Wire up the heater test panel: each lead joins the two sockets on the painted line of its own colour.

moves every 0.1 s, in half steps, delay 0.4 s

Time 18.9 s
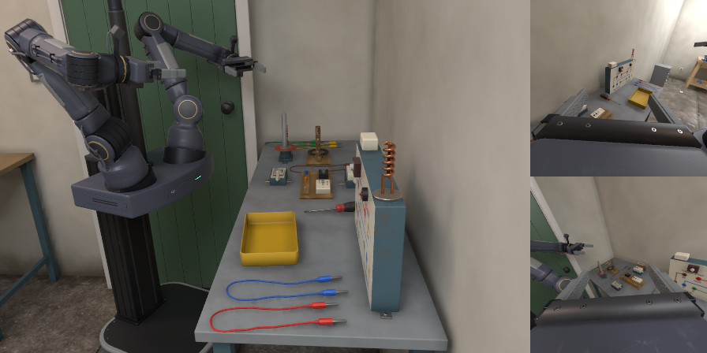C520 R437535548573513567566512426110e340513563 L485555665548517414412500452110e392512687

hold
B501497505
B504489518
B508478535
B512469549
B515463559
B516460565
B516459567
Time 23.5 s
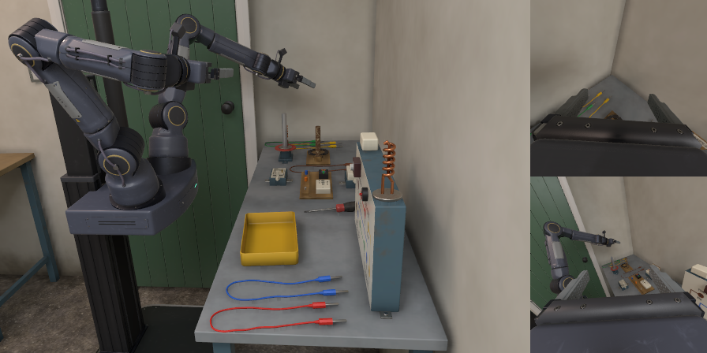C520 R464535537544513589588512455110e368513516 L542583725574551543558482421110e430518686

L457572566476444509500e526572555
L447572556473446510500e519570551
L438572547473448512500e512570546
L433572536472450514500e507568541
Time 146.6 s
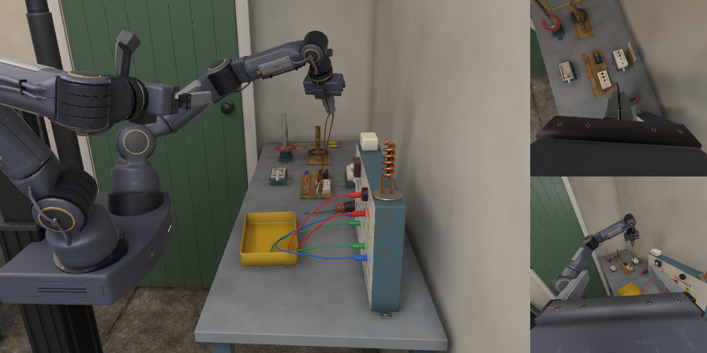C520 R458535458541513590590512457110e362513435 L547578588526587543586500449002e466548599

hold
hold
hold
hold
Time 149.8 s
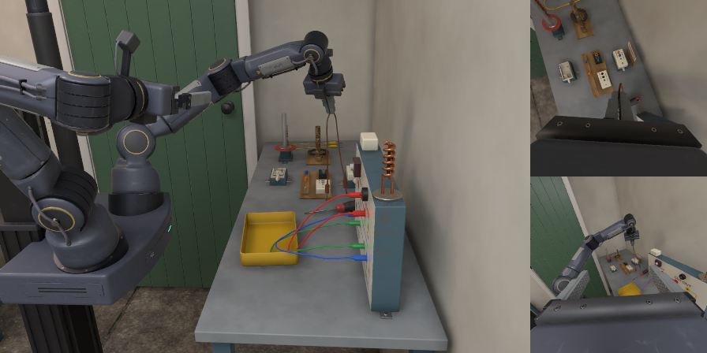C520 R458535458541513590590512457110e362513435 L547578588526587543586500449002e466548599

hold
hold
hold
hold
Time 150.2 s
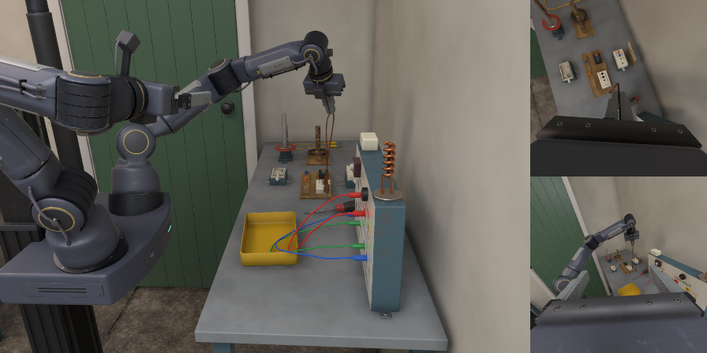C520 R458535458541513590590512457110e362513435 L547578588526587543586500449002e466548599

hold
hold
hold
hold
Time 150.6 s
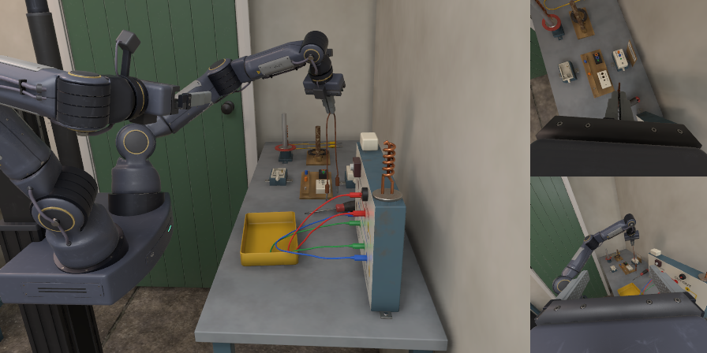C520 R458535458541513590590512457110e362513435 L547578588526587543586500449002e466548599

hold
hold
hold
hold
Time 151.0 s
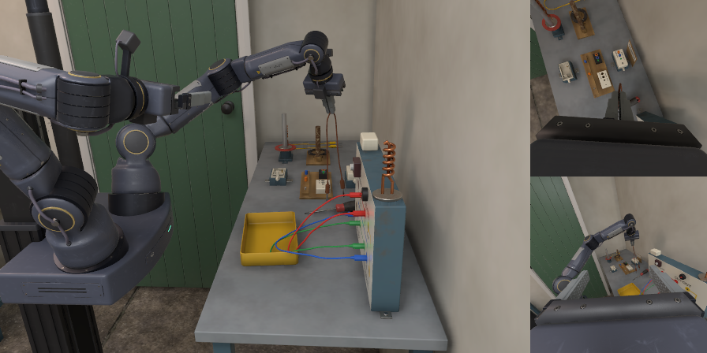C520 R458535458541513590590512457110e362513435 L547578588526587543586500449002e466548599

hold
hold
hold
hold
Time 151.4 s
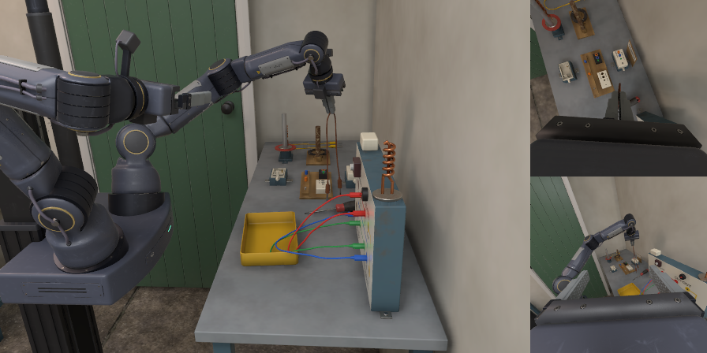C520 R458535458541513590590512457110e362513435 L547578588526587543586500449002e466548599

hold
hold
hold
hold
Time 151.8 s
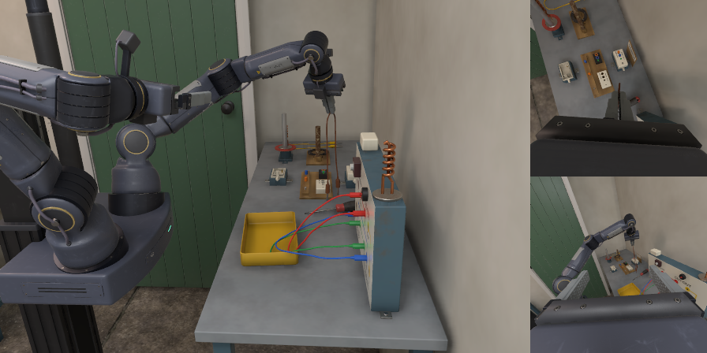C520 R458535458541513590590512457110e362513435 L547578588526587543586500449002e466548599

hold
hold
hold
hold
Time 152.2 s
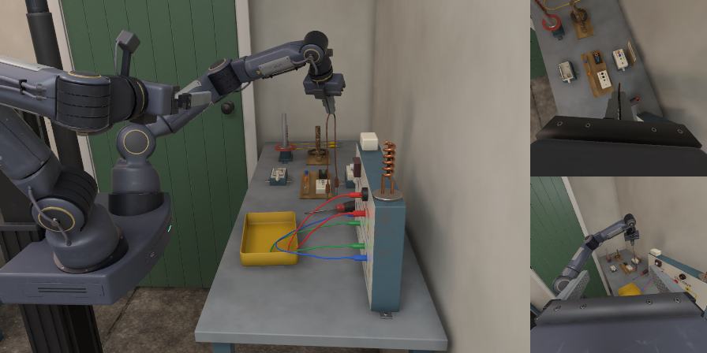C520 R458535458541513590590512457110e362513435 L547578588526587543586500449002e466548599

hold
hold
hold
hold
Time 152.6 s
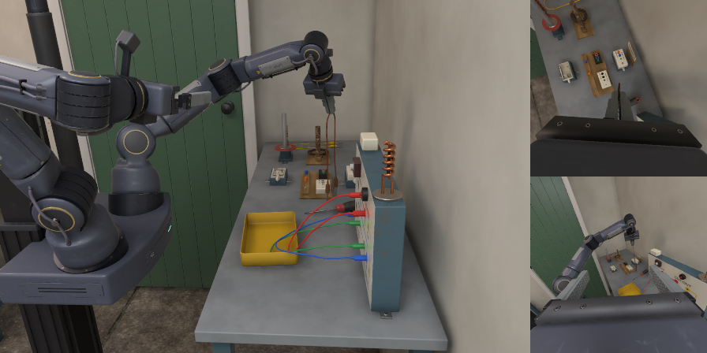C520 R458535458541513590590512457110e362513435 L547578588526587543586500449002e466548599

hold
hold
hold
L497520501
L496542501
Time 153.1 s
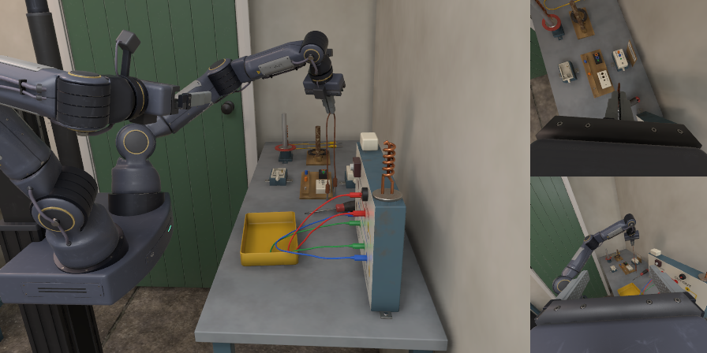C520 R458535458541513590590512457110e362513435 L547578588526587543586500449002e466548599

L487556502e499526529
L473560504
L454560505
L436556508
L421558509
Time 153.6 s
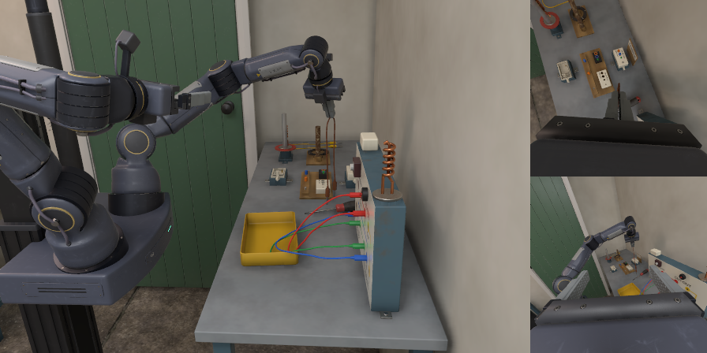C520 R458535458541513590590512457110e362513435 L547584588526586543586500449002e465551603

L414562511
L412564510e457512551
L415564509e459516545
L416568510497500503500e458514543
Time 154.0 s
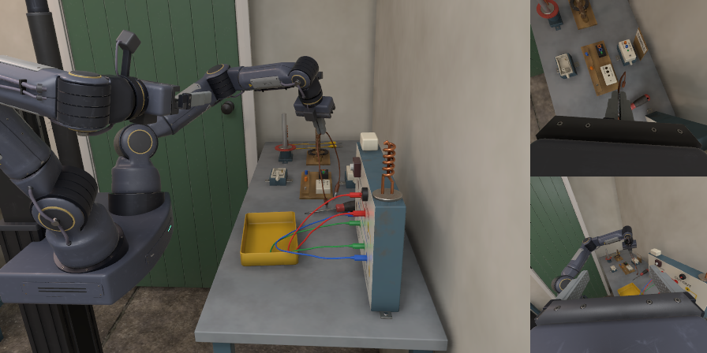C520 R458535458541513590590512457110e363512435 L536597590527586543586499449002e458553615

L417570508494500504500e461518540
L417574508494500506500e464524538
L423574508494500504500e465526535
L423574508494500504500e463528534
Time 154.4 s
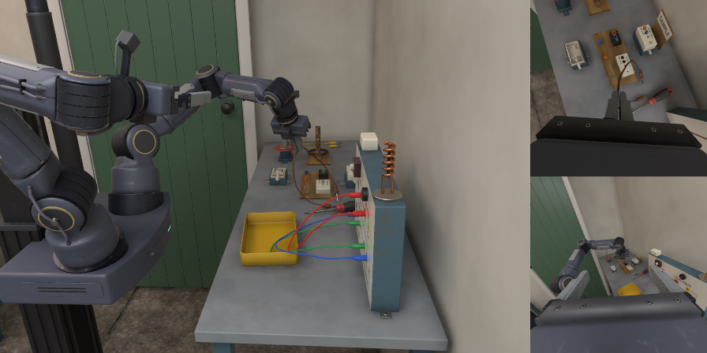C520 R458535458541513590590512457110e363513435 L517611592526586543586499449002e448556625

L422574507492500504500e462530531
L426574507494500504500e467532529
L432570507494500504500e471532524
L443564506e478534520
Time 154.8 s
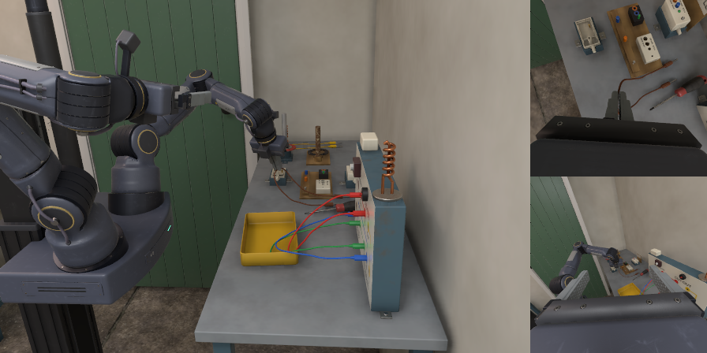C520 R458535459541513590590512457110e363512435 L500628593524589539586500449002e440561633

L454558504e487534514
L468548502e495530509
L474538502500500500528e496526505
L487518502
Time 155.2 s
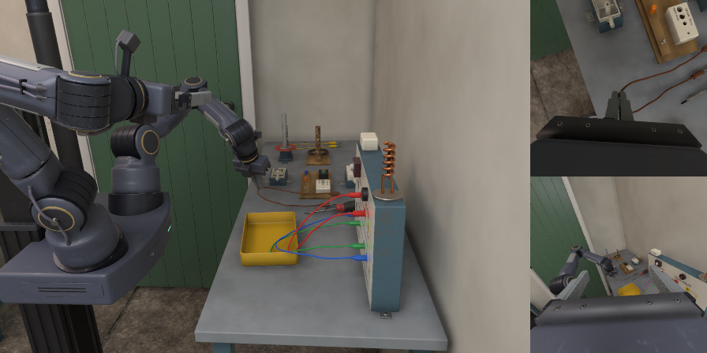C520 R458535459541513590590512457110e363512435 L485644595521591535586500449002e433569639

hold
hold
hold
hold
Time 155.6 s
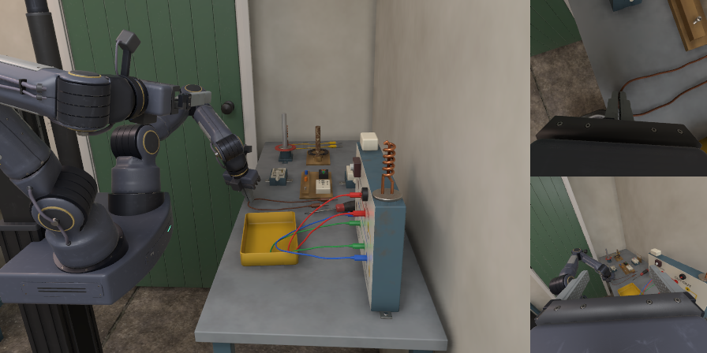C520 R458535459541513590590512457110e363513435 L479654595521591535586500449002e432574640

hold
hold
hold
hold
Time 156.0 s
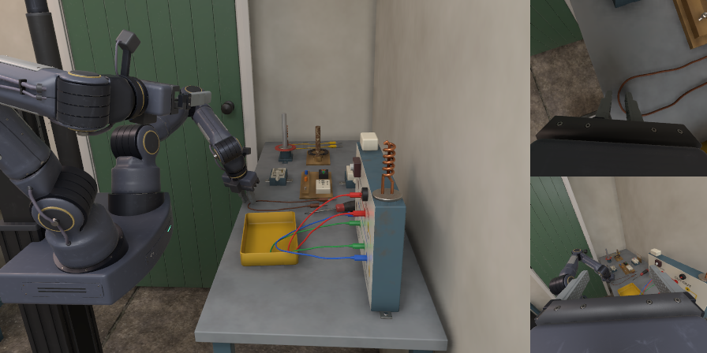C520 R458535459541513590590512457110e363513435 L479654596521591535586500449030e432574640

L498478499
L500454500
L510438497500504500500e489456494
L521432494501508498500e490456492
L534450493504518495500e498472493
L544474489504530493500
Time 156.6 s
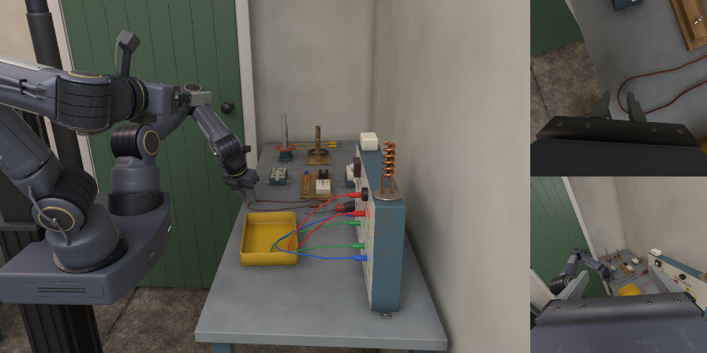C520 R458535459541513590590512457110e363513435 L479649596521591535586500449030e431570640

L553488486504534493500
L558492486504536493500
L558494484503536491500e508512501
L558494486503534491500e508514501
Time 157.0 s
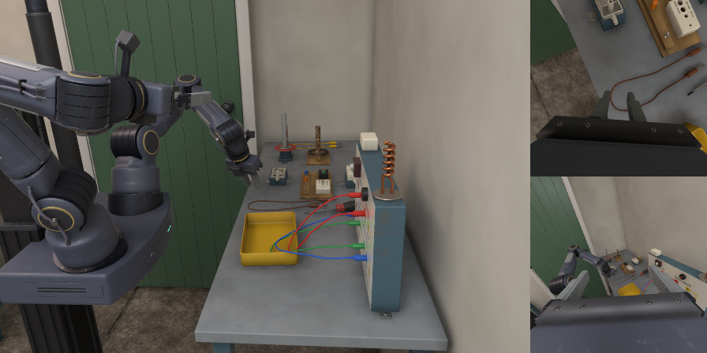C520 R458535458541513590590512457110e363512435 L486638594528590533578499437030e430563638

L556496485504534493500e511512499
L558496484505536491500
L556496483503534491500
L556494483503534491500
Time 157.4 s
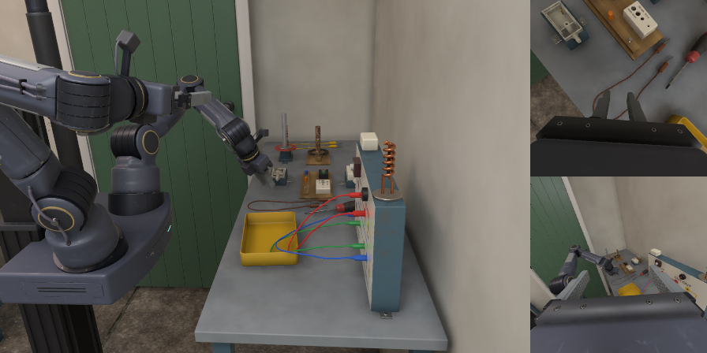C520 R458535459541513590590512457110e363512435 L499637591541587527559497419030e433565638

L554494483504534493500
L554494483504534493500e511516499
L554496484503534491500
L554500484503534491500
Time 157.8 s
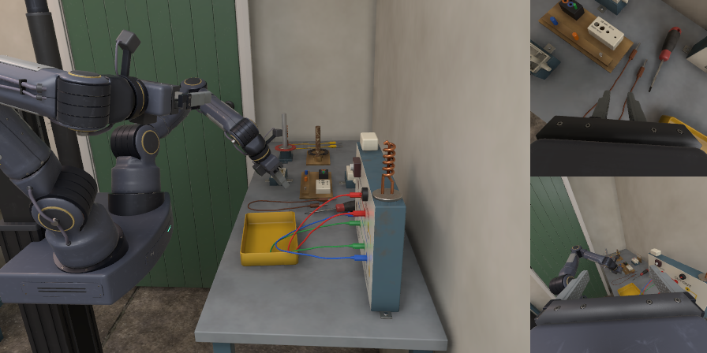C520 R458535459541513590590512457110e363512435 L512637587552584517536497407030e435567637

L547512486504528493500
L542524489504520495500
L532532494501512498500
L518530498
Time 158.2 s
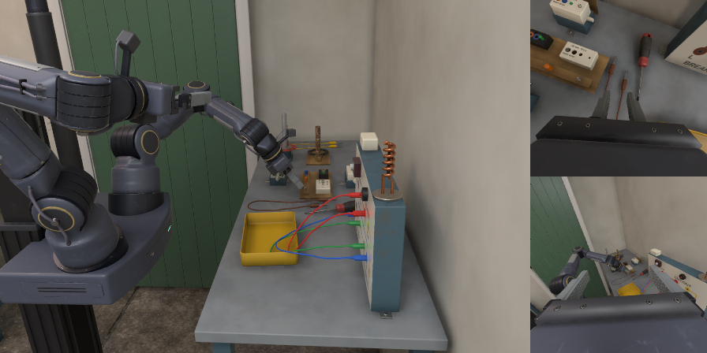C520 R458535459541513590590512457110e363512435 L524637584560580505510499401030e438570637

L504516499
hold
hold
hold
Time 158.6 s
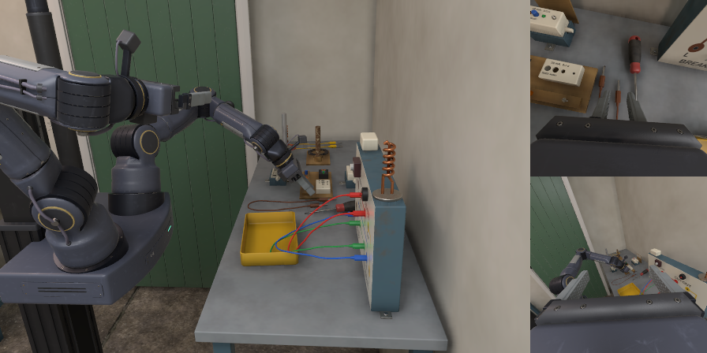C520 R458535459541513590590512457110e363512435 L532643582561579500500500400030e442575636

L503522499500496500497e509526499
L504544499500494500495e511544499
L504548499
L503538499501496498500
L501520498
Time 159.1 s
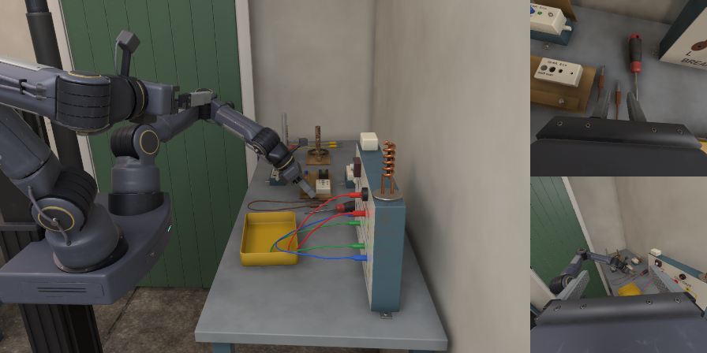C520 R458535459541513590590512457110e363512435 L532644582561579500500500400030e443578635

hold
hold
L500498500500500500475
hold
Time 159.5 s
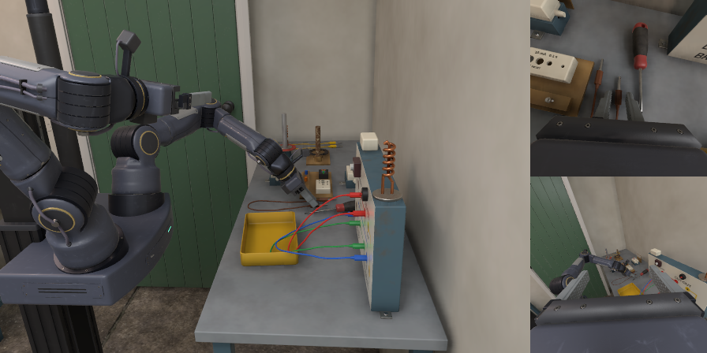C520 R458535459541513590590512457110e362513435 L533654582562579503504500400025e445585635

L498498499
hold
hold
hold
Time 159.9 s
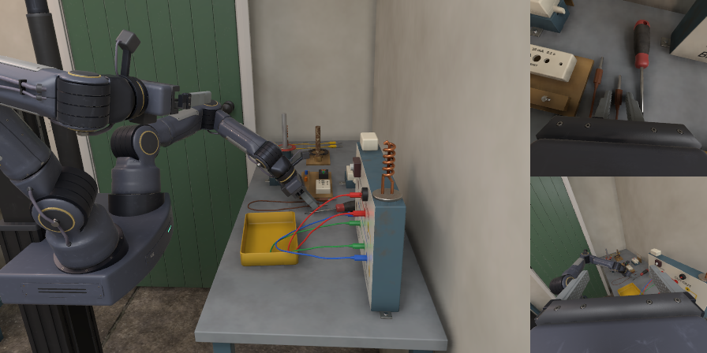C520 R458535459541513590590512457110e363513435 L533654582562579503504500400025e445585635

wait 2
L498470499
L500444494
L503434465500504500500
L509436436500510500500e532468473
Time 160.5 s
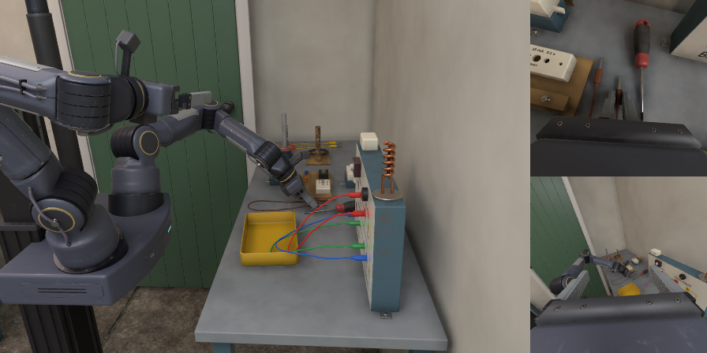C520 R458535459541513590590512457110e363513435 L533654582562579503504500400012e445585635

L513456412500512500500e548490464
L516480398500512500500e560504453
L516492391500514500500e562508447
L518492398500514500500e560508442
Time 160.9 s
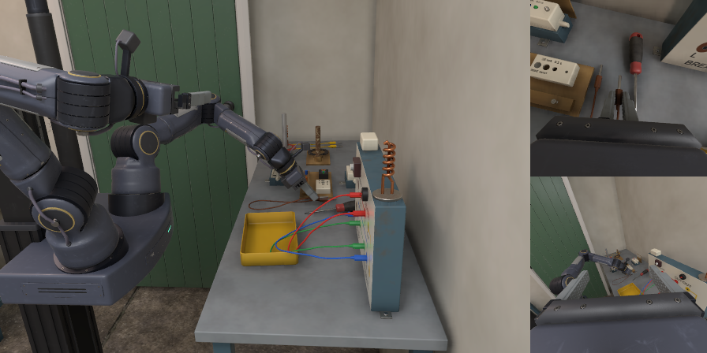C520 R458535459541513590590512457110e363513435 L534643577562579501502500400012e448576632

L524492424500510500500e549512449
L533496448e537512460
L536498474498502499500
L533498490
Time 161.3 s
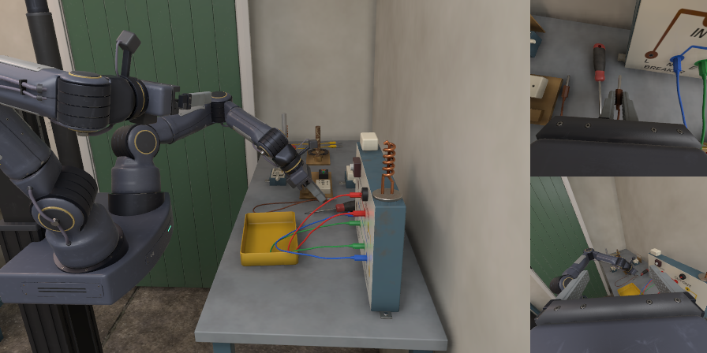C520 R458535458541513590590512457110e363512435 L538638555561579495492500400012e461577621

L528498497
L524498498
L515498499501500498500
hold
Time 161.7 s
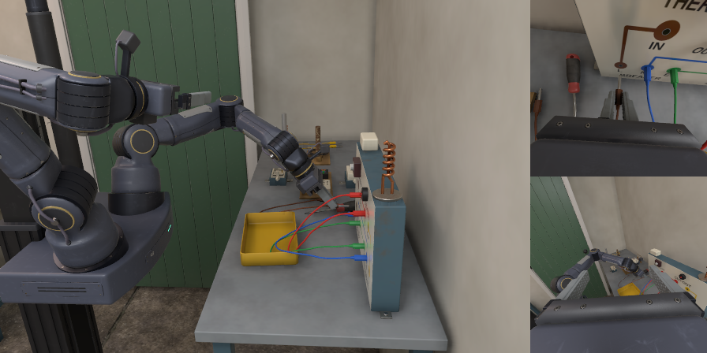C520 R458535458541513590590512457110e363512435 L545638546561579493489500401013e467579614

hold
hold
L509496499
L520496496499500497500
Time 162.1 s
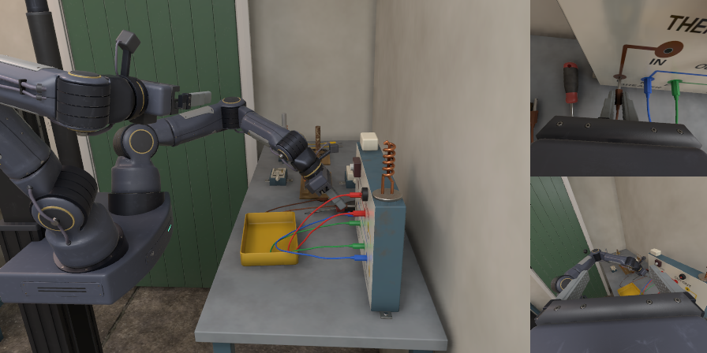C520 R458535458541513590590512457110e363512435 L550638545561579493489500401013e469580612

L527498496499500496500
L528500497
L528500497499500496500
L528500497498500493500
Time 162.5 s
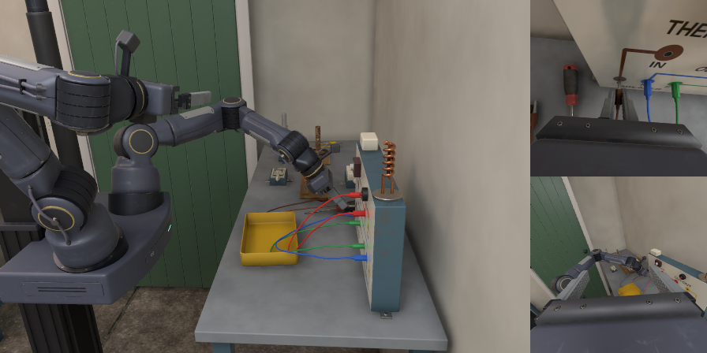C520 R458535458541513590590512457110e363512435 L552638545561579493489500401013e470580611

hold
L515498499
hold
hold
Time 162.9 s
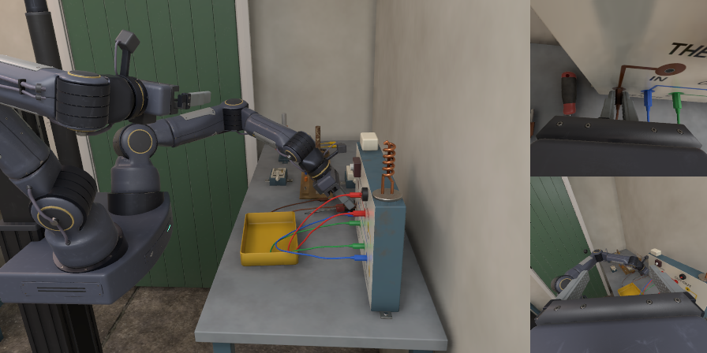C520 R458535459541513590590512457110e363512435 L556638544562578493489500401013e471581609

L504498499500500500500
L494496500499500502500
L494498500499500502500
L494498500
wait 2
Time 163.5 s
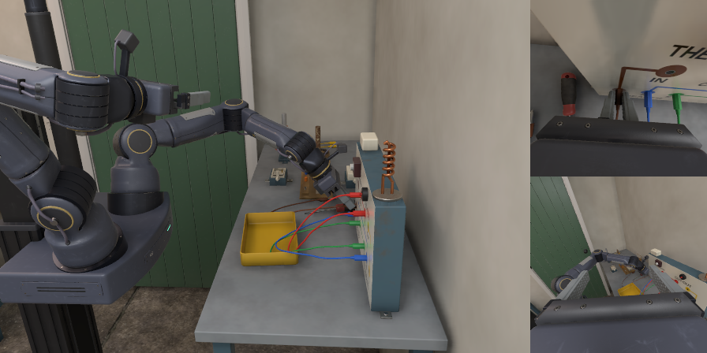C520 R458535458541513590590512457110e363512435 L556638544562578493488500401013e471580609

L494498500500502500515
hold
hold
hold
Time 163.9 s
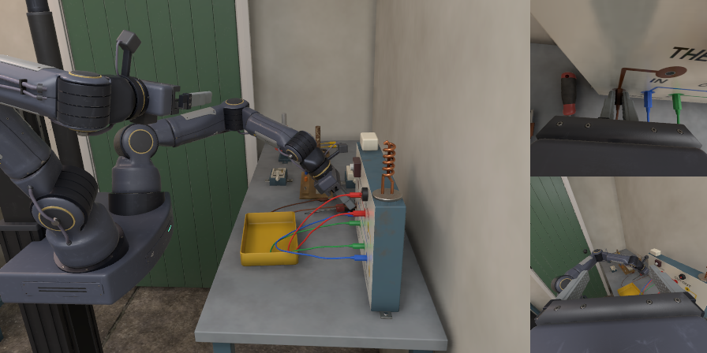C520 R458535458541513590590512457110e363512435 L556638544561579493489500401013e471580609

hold
hold
hold
L485482501e496496505
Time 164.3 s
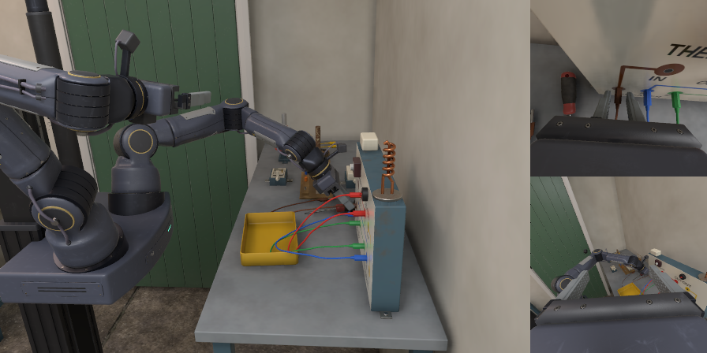C520 R458535458541513590590512457110e362512435 L555638544561579492488500401028e471580609

L471466509500498500506
L461462533
L457470559499498502513
L460486581501496504500
L467502597501496504507e444494559
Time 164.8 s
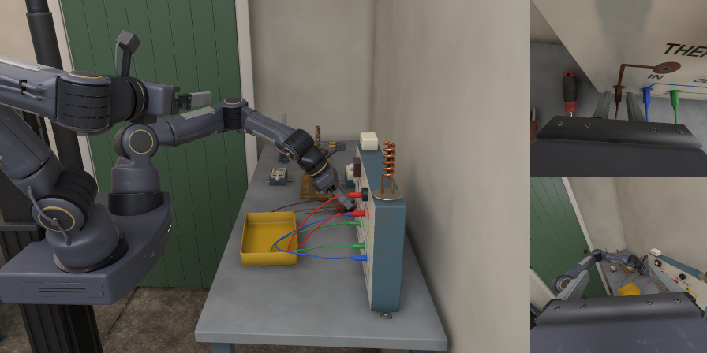C520 R458535458541513590590512457110e362513435 L553635545561579493488500401028e469579611

L470510600501496503500e440502558
L471510598499496502508e438498553
L471510598501496504500e438494547
L474512597501496504504e442496540
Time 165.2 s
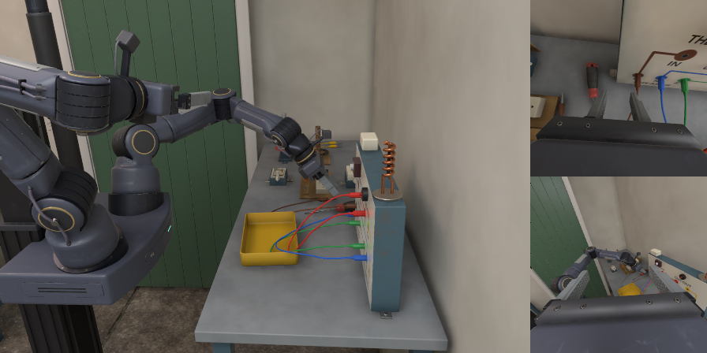C520 R458535458541513590590512457110e363512435 L544632562560580495491500400048e458574623

L484526585e453512533
L495542566499496502500
L502544537
L506532513
